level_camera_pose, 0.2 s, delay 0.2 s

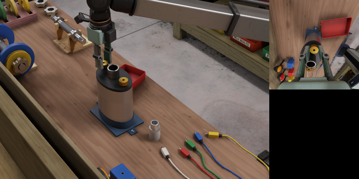R -114 812 1150, 0 100 0, 62 0 78, 28. Camera 1011, -1 63 78, 100 2 0
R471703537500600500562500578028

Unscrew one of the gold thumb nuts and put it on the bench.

R471702537500600500513500599023
